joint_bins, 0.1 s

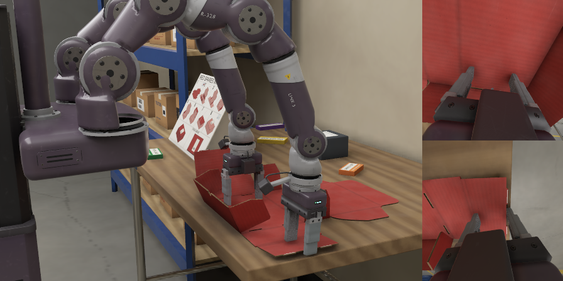R joints 11 40 52 68 7 23 -21, 426 -249 18, -4 6 -100, 7 -100 -6, 61. L joints -16 50 36 76 0 18 -74, 443 75 15, 0 0 -100, -100 1 0, 81. Torso joints 779. Base. Camera -134 -1180 494, 35 91 -23, 93 -37 -3

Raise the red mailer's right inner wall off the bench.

127 124 128 131 128 130 130 164 128 128 128 128 128 128 128 219 128 128 128 128
